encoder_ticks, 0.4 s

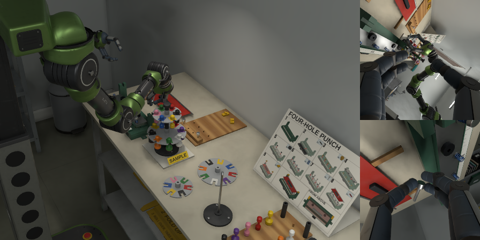R joints -33 29 72 -4 -71 -121, 569 175 915, -19 46 -87, -92 22 32, 8, tips 0 -13 145, 12 10 146, -12 13 147. L joints 53 27 65 107 -104 121, 523 454 1053, 33 -88 -35, 52 -14 84, 40, tips 0 29 146, 12 -28 146, -12 -28 147. Torso joints 675. Base. Camera -256 -1315 2038, 45 68 -58, 84 -53 2
1667,2372,2870,2000,1239,675,8,0,-13,145,12,10,146,-12,13,147,2651,2355,2787,3265,865,3429,40,0,29,146,12,-28,146,-12,-28,147,675,0,0,2048

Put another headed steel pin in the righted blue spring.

1651,2294,2953,2157,1232,1117,0,0,-8,143,12,9,145,-12,7,145,2651,2359,2784,3267,862,3450,40,0,29,146,12,-27,147,-12,-28,147,675,0,0,2048
